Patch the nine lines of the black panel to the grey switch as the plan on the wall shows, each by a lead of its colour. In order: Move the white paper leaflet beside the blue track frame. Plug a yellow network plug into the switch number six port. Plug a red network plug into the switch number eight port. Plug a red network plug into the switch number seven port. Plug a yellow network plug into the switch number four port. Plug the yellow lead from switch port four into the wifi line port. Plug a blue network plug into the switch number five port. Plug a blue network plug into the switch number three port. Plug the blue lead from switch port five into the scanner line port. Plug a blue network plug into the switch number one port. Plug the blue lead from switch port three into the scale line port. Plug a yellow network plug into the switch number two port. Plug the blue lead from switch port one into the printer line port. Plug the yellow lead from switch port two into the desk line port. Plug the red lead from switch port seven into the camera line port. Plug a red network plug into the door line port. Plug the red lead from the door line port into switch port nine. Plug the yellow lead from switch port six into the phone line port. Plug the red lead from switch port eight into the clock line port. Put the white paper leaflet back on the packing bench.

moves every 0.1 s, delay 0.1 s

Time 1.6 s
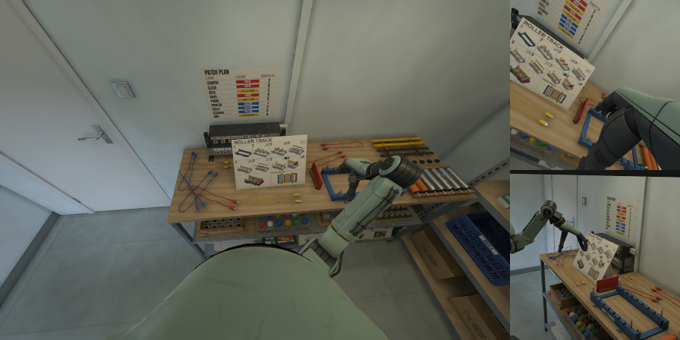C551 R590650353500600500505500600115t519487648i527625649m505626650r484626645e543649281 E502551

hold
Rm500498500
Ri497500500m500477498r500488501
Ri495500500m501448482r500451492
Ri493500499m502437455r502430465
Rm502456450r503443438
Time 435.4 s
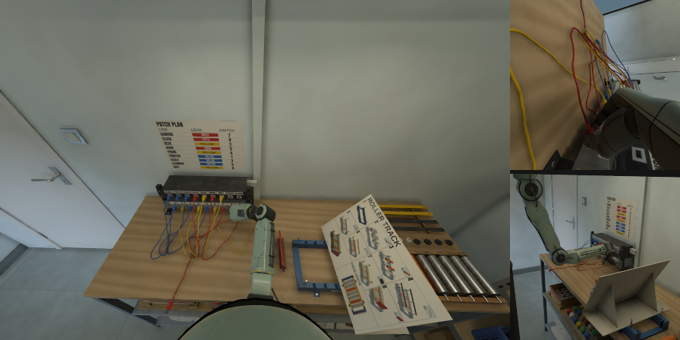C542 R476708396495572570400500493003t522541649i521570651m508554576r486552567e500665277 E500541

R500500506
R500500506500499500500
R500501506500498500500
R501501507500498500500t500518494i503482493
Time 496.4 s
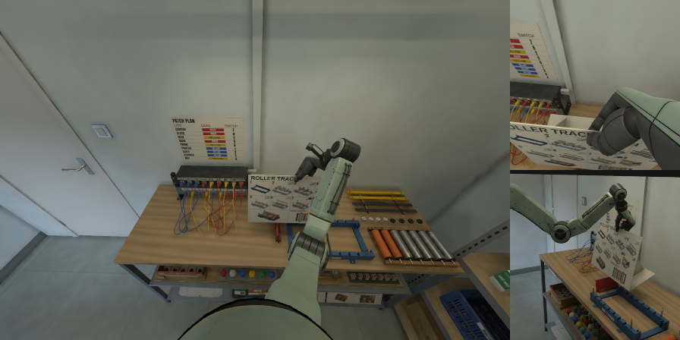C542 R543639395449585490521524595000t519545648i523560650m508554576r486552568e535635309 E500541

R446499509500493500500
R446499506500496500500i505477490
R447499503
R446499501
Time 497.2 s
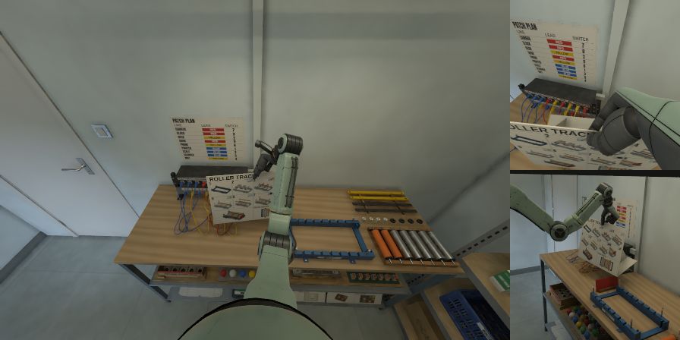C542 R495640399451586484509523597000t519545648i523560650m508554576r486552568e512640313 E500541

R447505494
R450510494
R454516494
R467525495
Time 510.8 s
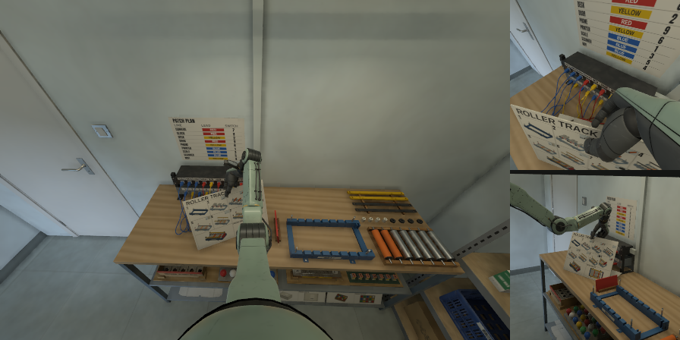C542 R461673404465582456471535589013t520533649i521579650m508552586r487548580e496635319 E500541

R498467505t500496500m499501502r500500499
R498464504r500500498
R499469502r500500498
R500479501
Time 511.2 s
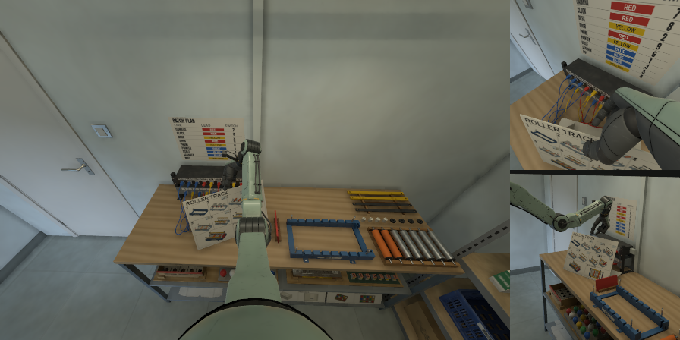C542 R460661405464582456471535589021t519528649i520584650m508552589r487548581e495631322 E500541

R500489501
hold
hold
hold
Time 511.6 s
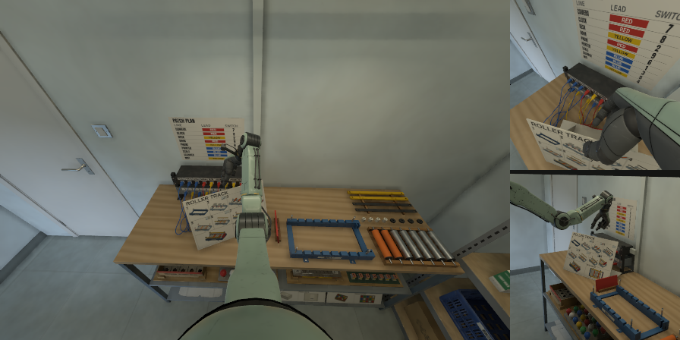C542 R460655406464582455471536589021t519528649i520584650m508552589r487548580e495628324 E500541

hold
R504496489501503500500t500496500i499503500
R507491478502506500500t500493500i499507500
R507491473502510500500t500490500i500509500
R505493473503513500500t500489500i500510500
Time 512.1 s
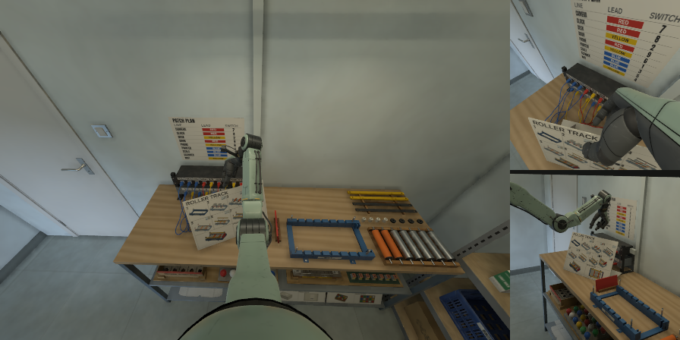C542 R461653401462583459475534591026t519525649i519588650m508553590r487548580e496634319 E500541

R502497475504515501500t500489500i500510500
R499501476504517501500t500489500i500511500
R498508477505518501500t500491500i500509500
R497514477505517500500i500506500
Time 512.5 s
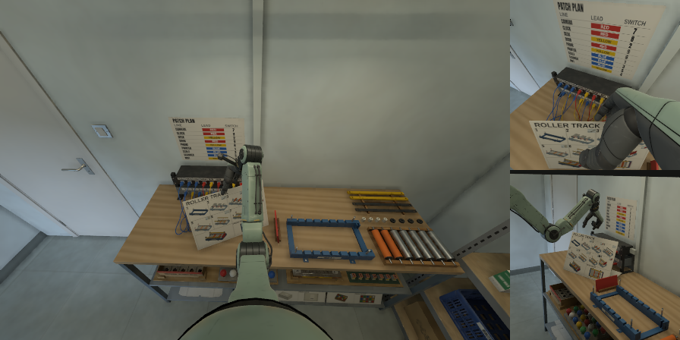C542 R462652391454585474497528596047t519511649i519601650m507553590r487548580e495647307 E500541

R497521477505517500500
R496526478505518500500
R495530479504518500500
R495532480504518500500
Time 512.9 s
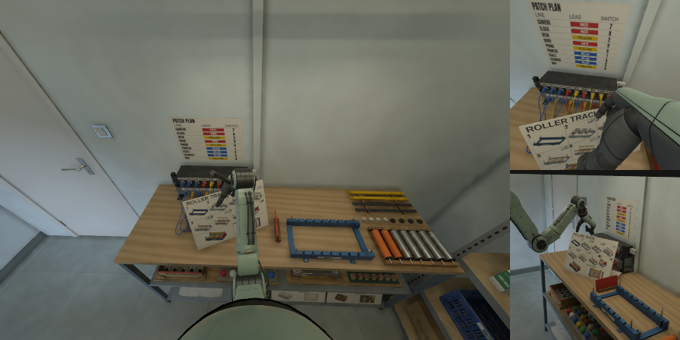C542 R460660382449586495524520595055t519506649i519607650m507553590r487548580e493660287 E500541

R495532482505518500500
R494532483505518500500
R494532484505518501500
R495532484506517501500
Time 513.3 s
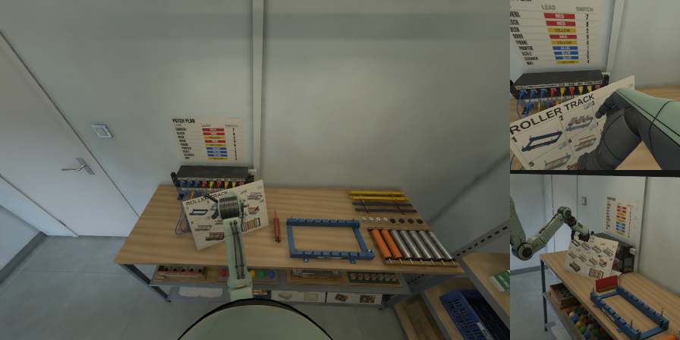C542 R458674375451586515549513586055t519506649i519607650m507553590r487548580e491668266 E500541

R496533484506517501500
R495535485507517501500
R495537486507518500500
R495538486506518501500
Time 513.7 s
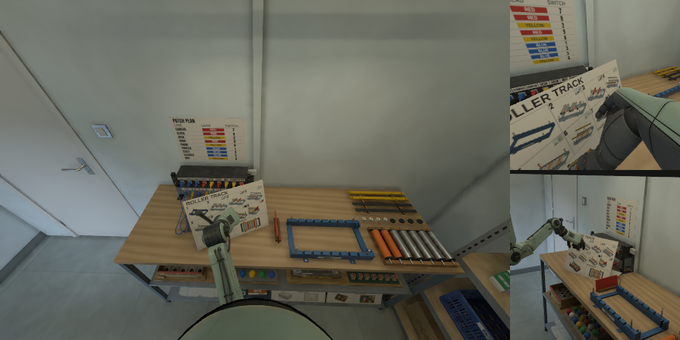C542 R456689369456582536570506571055t519506649i519607650m507553590r487548580e494671249 E500541

R495537487507517502500
R495537489507517502500
R495535494507516502500
R494531500506514502500
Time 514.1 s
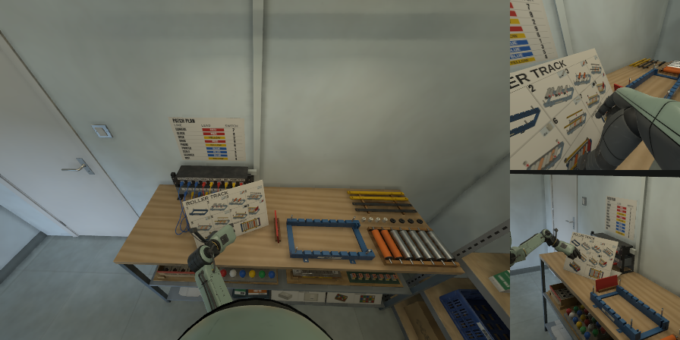C542 R454705364467577555586501550055t519506649i519607650m507553590r487548580e496671243 E500541

R493524506504510502500
R493517512503505501500
R496509511
R499503504
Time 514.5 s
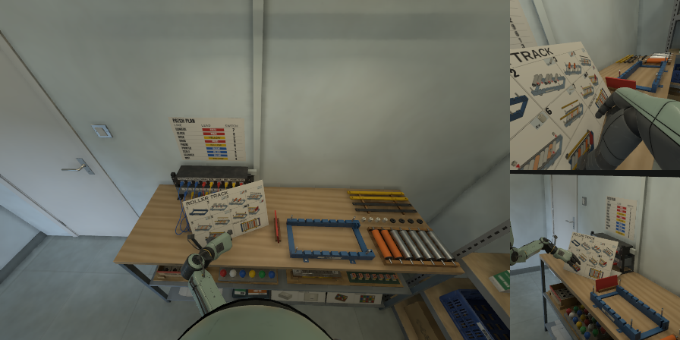C542 R452716367475572565593500537055t519506649i519607650m507553590r487548580e492671248 E500541

hold
hold
hold
R499500502
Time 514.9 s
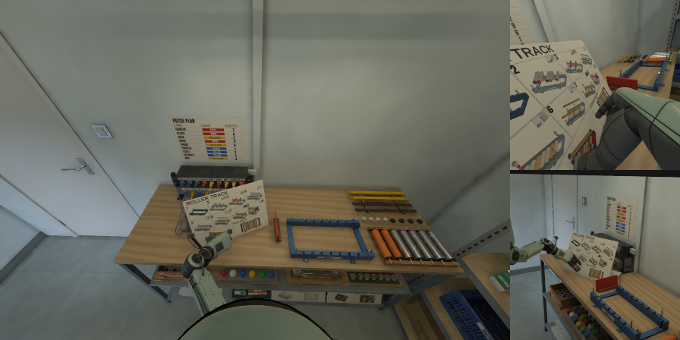C542 R451717368475571565593500537055t519506649i519607650m507553590r487548580e491671249 E500541

R499500505
R498500506
R498500505
R498500505
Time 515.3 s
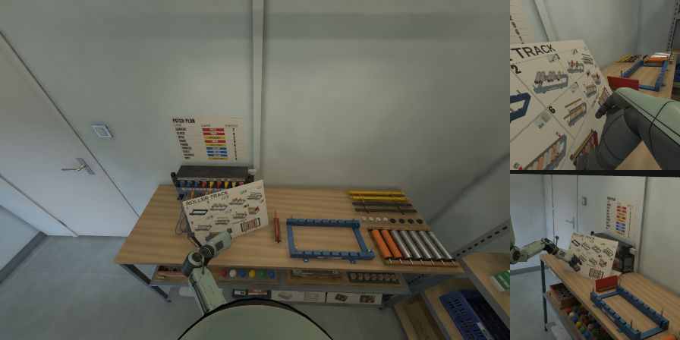C542 R451717369475572565593500537055t519506649i519607650m507553590r487548580e490670250 E500541

R498500505
R498500505
R498499505
R498499505
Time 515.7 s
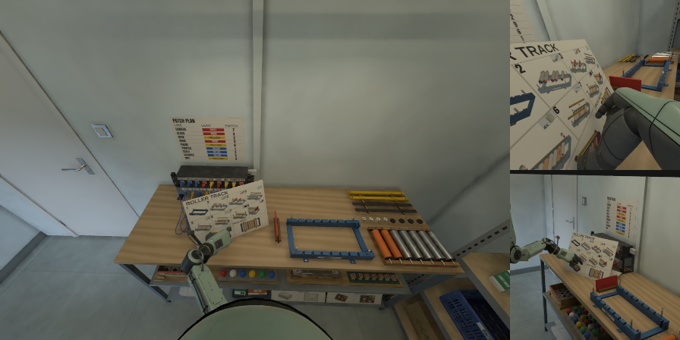C542 R450717372475572565593500537055t519506649i519607650m507553590r487548580e489670252 E500541

R498500505
R498500505500501500500
R498500505500502500500
R497500505500502500500
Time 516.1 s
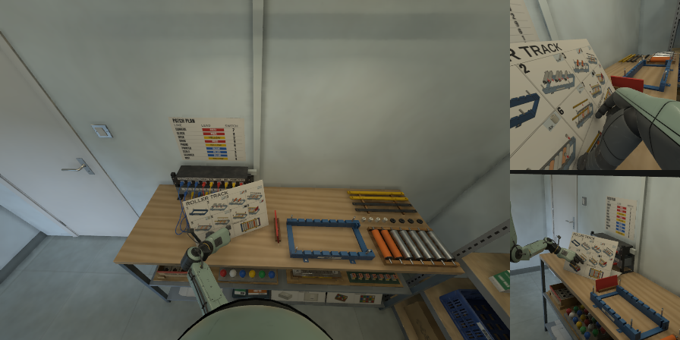C542 R449717374475572565593500536055t519506649i519607650m507553590r487548580e487670254 E500541

R497500505500502500500
R497500506500502500500t501499500
R498500506500502500500
R498500506500502500500
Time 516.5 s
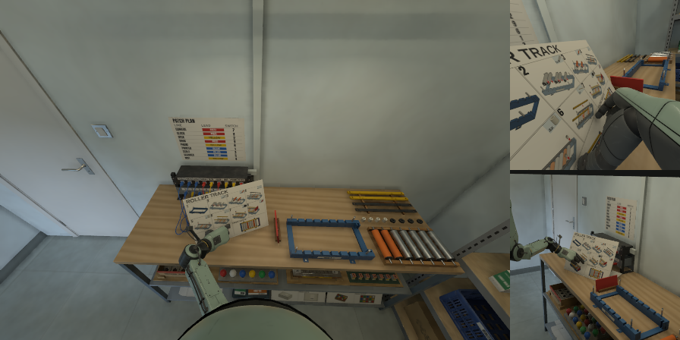C542 R448717376477572566594500533055t519505649i519607650m507553590r487548580e485669257 E500541

R498500506500502500500
R497500507500502500500
R497501507500502500500t502501500
R498501507
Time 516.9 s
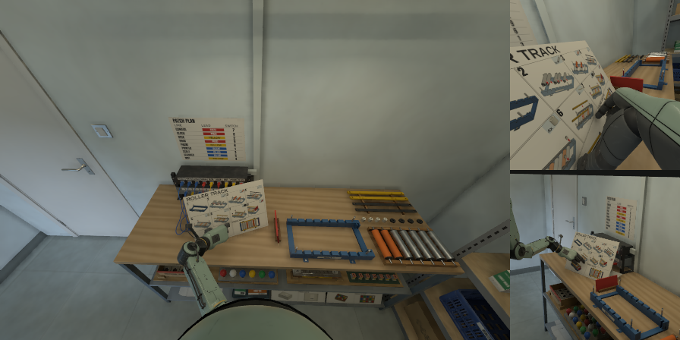C542 R447717379479572567595500530056t519504649i519607650m507553590r487548580e483668260 E500541

R498501507500502500500
R500500500500500500500
R501501499t502502500i501501500
Rt501502500
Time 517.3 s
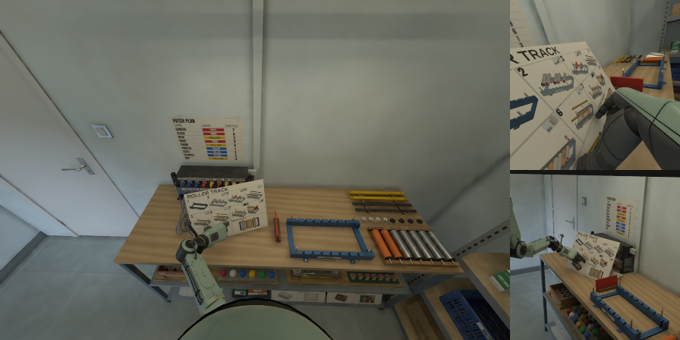C542 R447716380480572567596500529056t520504649i519607650m507553590r487548580e481668262 E500541

Rt500501500
hold
Rt499501500
hold
R501501499
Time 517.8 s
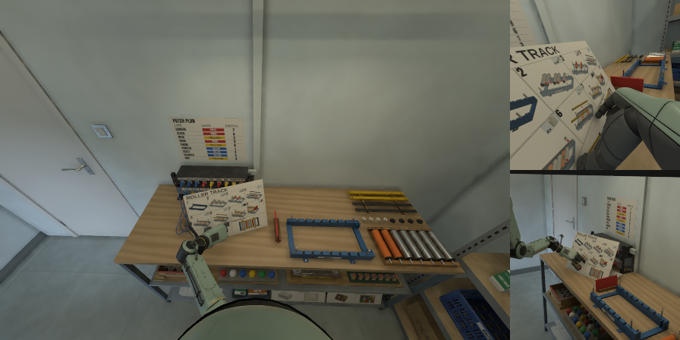C542 R447717380480571567596500529056t520505649i520607650m507553590r487548580e482668262 E500541

R502501496
R503501495
R503500494
R502499493t500499500
